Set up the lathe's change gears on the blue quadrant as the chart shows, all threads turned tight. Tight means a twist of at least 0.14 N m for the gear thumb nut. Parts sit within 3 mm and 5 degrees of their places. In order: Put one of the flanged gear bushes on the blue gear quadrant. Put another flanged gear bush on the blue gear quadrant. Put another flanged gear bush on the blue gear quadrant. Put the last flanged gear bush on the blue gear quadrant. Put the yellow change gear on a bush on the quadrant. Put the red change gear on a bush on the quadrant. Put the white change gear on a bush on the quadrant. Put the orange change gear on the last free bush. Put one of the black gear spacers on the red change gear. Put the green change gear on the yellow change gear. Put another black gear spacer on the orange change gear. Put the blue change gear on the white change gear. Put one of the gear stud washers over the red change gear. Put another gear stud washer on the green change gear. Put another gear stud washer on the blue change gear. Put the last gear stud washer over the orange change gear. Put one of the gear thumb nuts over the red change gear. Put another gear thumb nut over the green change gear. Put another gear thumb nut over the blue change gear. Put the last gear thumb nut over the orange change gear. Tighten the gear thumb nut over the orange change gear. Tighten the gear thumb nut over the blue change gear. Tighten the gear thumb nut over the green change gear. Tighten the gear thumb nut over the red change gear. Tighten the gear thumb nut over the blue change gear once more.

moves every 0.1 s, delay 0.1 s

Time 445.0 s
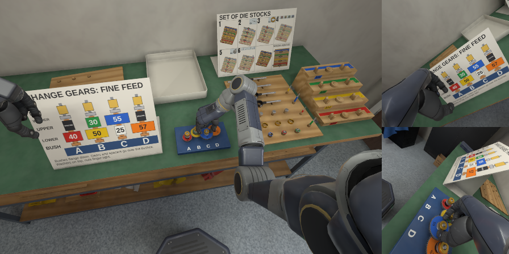C554 R515650358500600500403500475014t515526625i515567625m507543574r490540566l478539560e543617295 L414578312500600500525500403014t515473624i515433626m507456574r490460566l479461559e372547227 E486554

R501498499500456500500e506474533
R501499499500463500500e515476528
R502499499500467500500e518475526
R502500499500468500500e514473525
R502500500500469500500e507473523
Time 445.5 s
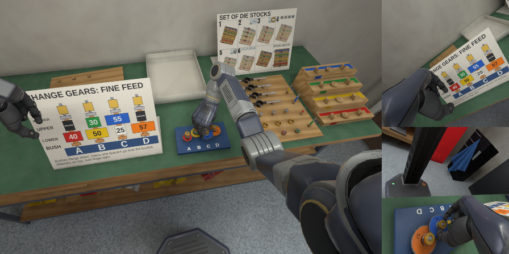C554 R516650358500600500451500413014t515526625i515568625m507543574r490540566l478539560e549604312 L414578312500600500525500403014t515473624i515433626m507456574r490460566l479461559e372547227 E486554

R502500500500480500500
R501499499
hold
hold
hold
